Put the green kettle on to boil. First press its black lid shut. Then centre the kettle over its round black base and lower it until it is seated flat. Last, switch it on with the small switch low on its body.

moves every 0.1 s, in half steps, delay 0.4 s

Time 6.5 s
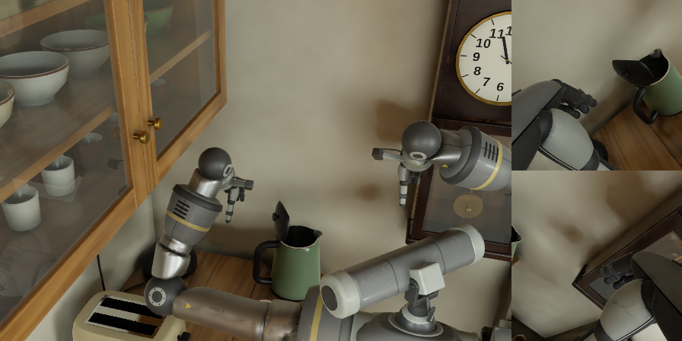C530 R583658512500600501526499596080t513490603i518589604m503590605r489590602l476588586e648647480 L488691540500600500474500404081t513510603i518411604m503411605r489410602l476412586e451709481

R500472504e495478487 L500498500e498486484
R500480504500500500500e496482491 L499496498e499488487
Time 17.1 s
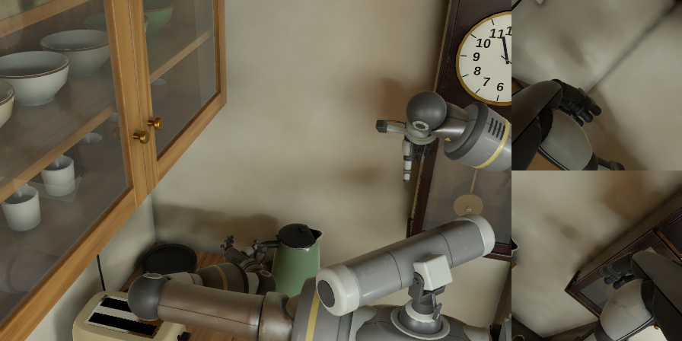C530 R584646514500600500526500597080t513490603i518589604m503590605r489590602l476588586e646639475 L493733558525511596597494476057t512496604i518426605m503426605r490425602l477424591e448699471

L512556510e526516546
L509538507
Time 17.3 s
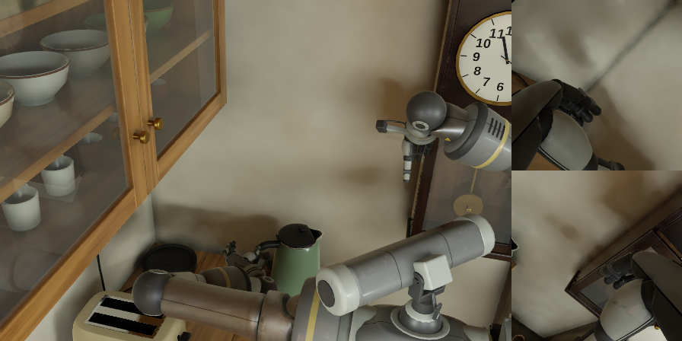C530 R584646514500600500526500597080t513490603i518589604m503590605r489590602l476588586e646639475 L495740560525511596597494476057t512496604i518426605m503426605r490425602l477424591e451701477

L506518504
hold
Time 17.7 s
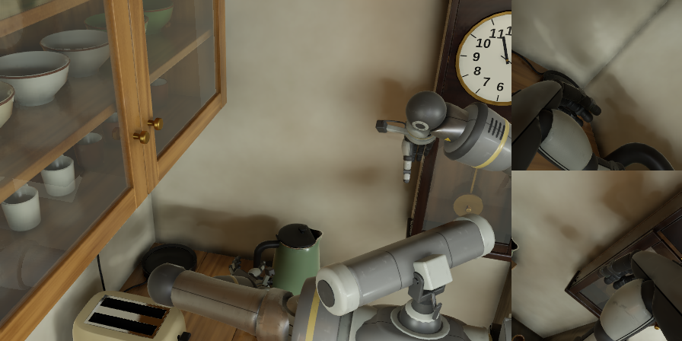C530 R584646514500600500526500597080t513490603i518589604m503590605r489590602l476588586e646639475 L498753563525511596597494476057t512496604i518426605m503426605r490425602l477424591e456705486

L504500516t500496500i500503500m500503500r500503500l500506501
L508504531t500494500i500505500m500505500r500505500l500507501
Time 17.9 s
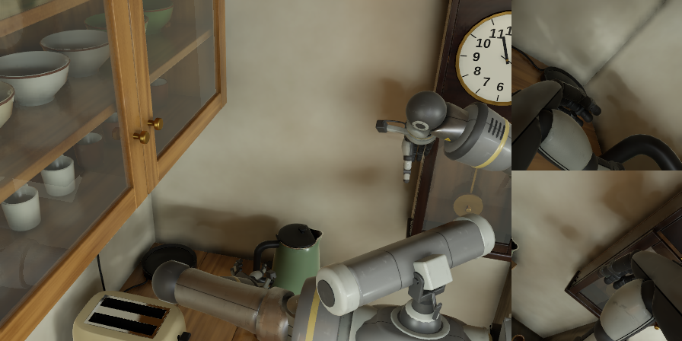C530 R584646514500600500526500597080t513490603i518589604m503590605r489590602l476588586e646639475 L499755563525511596597494476057t512496604i518426605m503426605r490425602l477424591e456705487

L513506546m500505500l500506500
L516508554t500495500i500505500m500505500r500505500l500504500
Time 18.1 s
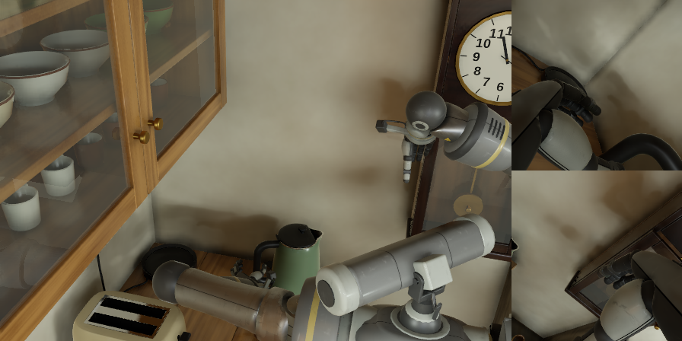C530 R584646514500600500526500597080t513490603i518589604m503590605r489590602l476588586e646639475 L499755563525511596597494476057t512496604i518426605m503426605r490425602l477424591e456705487

L518506558t500495500i500505500m500505500r500505500l500504500
L516506554i500505500m500505500r500505500l500505500
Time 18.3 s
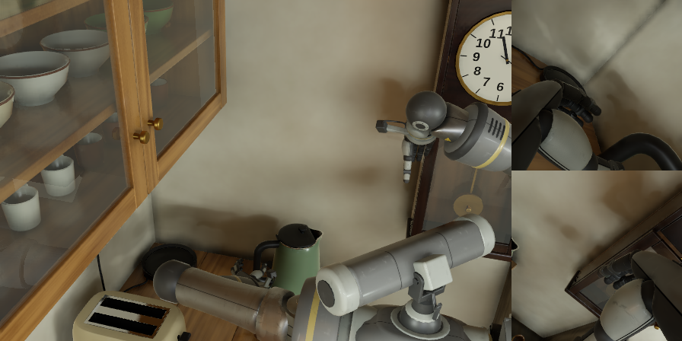C530 R584646514500600500526500597080t513490603i518589604m503590605r489590602l476588586e646639475 L499755566525511596597494476052t513493604i518428605m504428605r490428602l477429592e458705489

L516506547t500496500i500505500m500505500r500505500
L512506538t500496500i500505500m500505500r500505500l499504500
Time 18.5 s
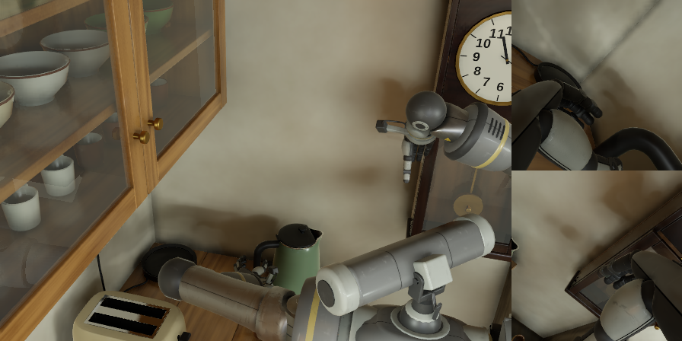C530 R584646514500600500526500597080t513490603i518589604m503590605r489590602l476588586e646639475 L501756572525511596597494476046t513490604i518431605m504431605r490430602l477432592e460706493

L508504527t500496500i500505500m500505500r500505500l499505500
L505502518t500496500i500505500m500505500r500505500l500505500
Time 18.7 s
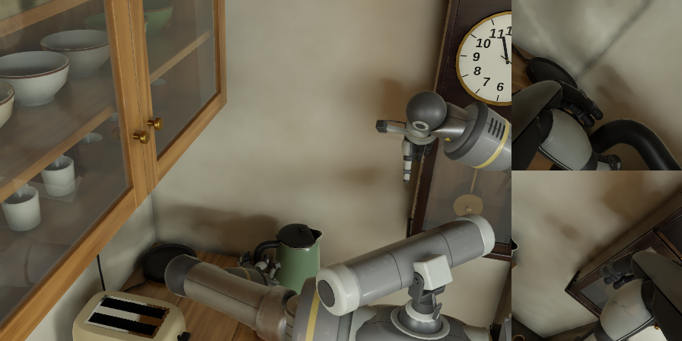C530 R584646514500600500526500597080t513490603i518589604m503590605r489590602l476588586e646639475 L503757578525511596597494476040t513487604i518434605m504434605r490434602l477435592e463707496

L504502511t500496500i500505500m500505500r500505500l500505500
L503500507t500496500i500506500m500505500r500505500l500505500
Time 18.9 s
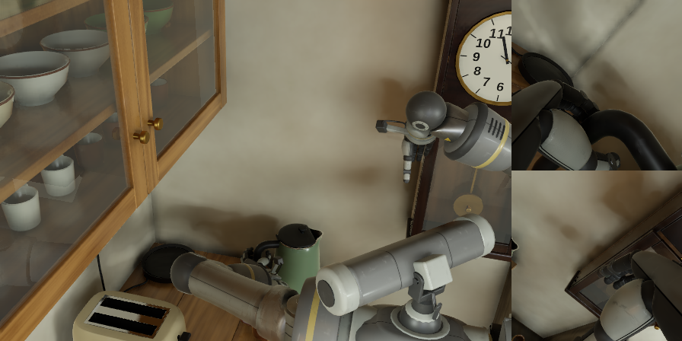C530 R584646514500600500526500597080t513490603i518589604m503590605r489590602l476588586e646639475 L504757582525511596597494476035t513485604i518438605m504438605r490437602l477437592e466708499

Lt500496500i500506500m500506500r500505500l500505500
L500496500501500497500t500496500i500506500m500506500r500505500l500505500
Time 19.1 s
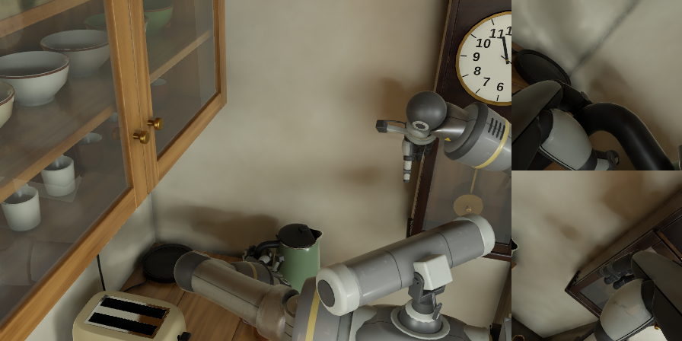C530 R584646514500600500526500597080t513490603i518589604m503590605r489590602l476588586e646639475 L505758584525511596597494476029t513482604i518441605m504441605r490440602l477440592e467709500

Lt500496500i500506500m500506500r500505500l500505500
L500498500t500496500i500506500m500506500r500505500l500501500
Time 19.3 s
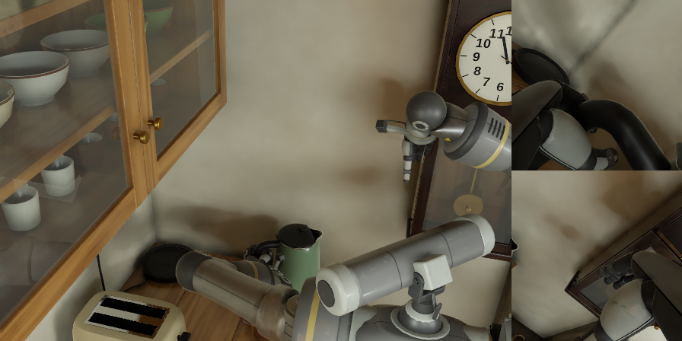C530 R584646514500600500526500597080t513490603i518589604m503590605r489590602l476588586e646639475 L505758585525511596597494476024t513480604i518444606m504444606r490443602l477443592e467709501

L500498500t500495500i500506500m500506500r500505500l500499500
L500496500501500497500t500495500i500506500m500506500r500506500
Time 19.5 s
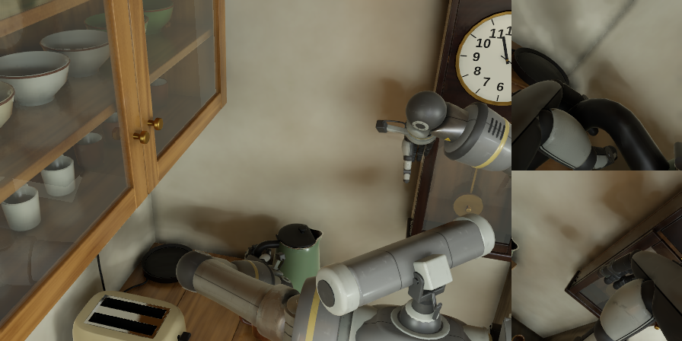C530 R584646514500600500526500597080t513490603i518589604m503590605r489590602l476588586e646639475 L505757585525510596597493476018t513478604i518448606m504448606r490446602l477446592e467709501

L500494500504500494500t500495500i500505500m500505500r500506500
L500494500508500493500t500495500i500504499r500505500
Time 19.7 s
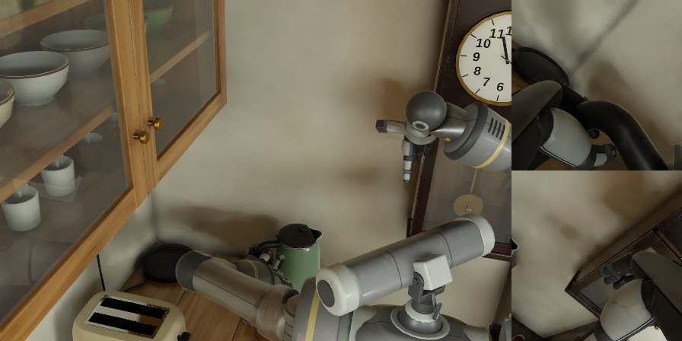C530 R583646514500600500526500597080t513490603i518589604m503590605r489590602l476588586e646639475 L505757585525510596597493476012t513476605i518451606m504451606r490449602l476448592e467709501

L501492502513498489500t500495500
L501490502515498484500t500495500
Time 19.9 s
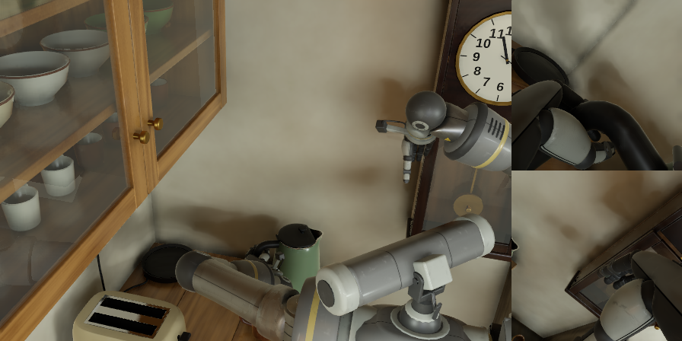C530 R584646514500600500526500597080t513490603i518589604m503590605r489590602l476588586e646639475 L505757585525510596597492475005t513473605i518455606m504455606r490453602l476447592e467709500

L501486502517498483500t500495500
L501478504515498484500t501486494i499507497m500504497r500504500
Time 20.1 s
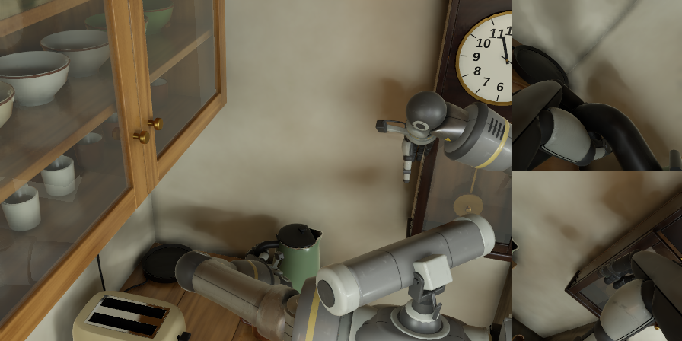C530 R583646514500600500526500597080t513490603i518589604m503590605r489590602l476588586e646639475 L505756585526506596596490475000t513470605i518457606m504458606r490456603l476446592e467709500

L503460503511498489500t505472485i498514493m500508495
L503444501506500493500t509462476i498519490m501511494
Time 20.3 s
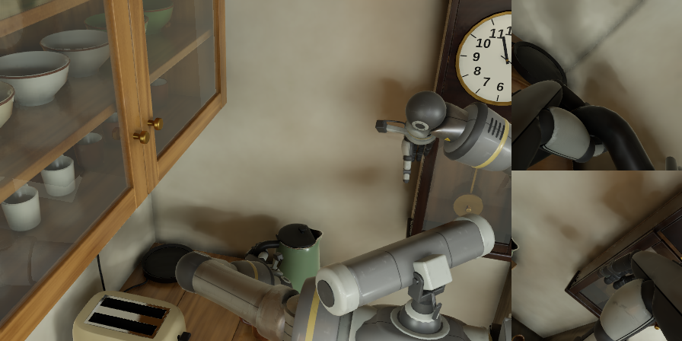C530 R583646514500600500526500597080t513490603i518589604m503590605r489590602l476588586e646639475 L505755585525500597596486475000t513468605i518458605m504458606r490457603l476445592e467709500

L499444498t510464478i498514492r501506497l501503500
L501452497t511467480i499507495r501507496e491478493
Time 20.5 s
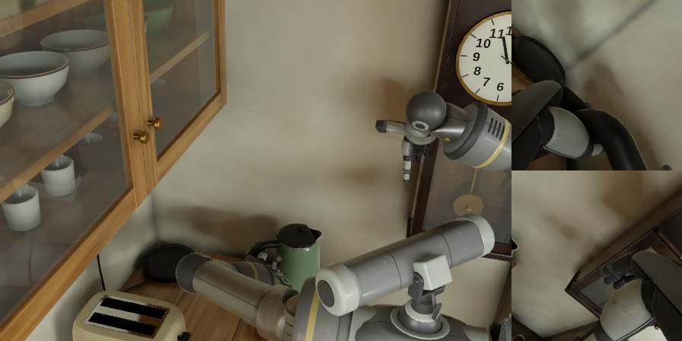C530 R583646515500600500526500597080t513490603i518589604m503590605r489590602l476588586e646639475 L505754586524493597595483475000t509468605i518460605m504459605r490458603l476443592e467710500

L500470500t510470482i499508495
L501486502i499507496r501503499
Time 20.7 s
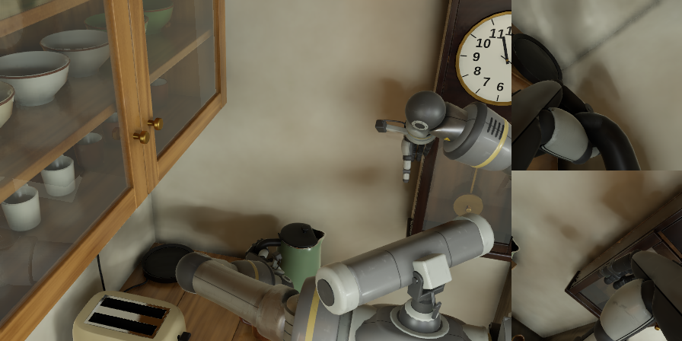C530 R584646515500600500526500597080t513490603i518589604m503590605r489590602l476588586e646639475 L505749586524491597595484475000t506465602i517468601m502459605r489460603l477441592e466709500

Lr501502500
hold
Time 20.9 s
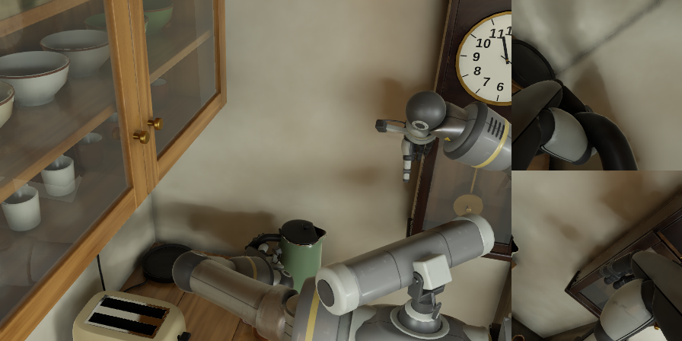C530 R583646514500600500526500597080t513490603i518589604m503590605r489590602l476588586e646639475 L505744586524491597595484475000t507463601i516469600m502458606r489463601l477440592e465707499

Ll499504500
Lr501504498
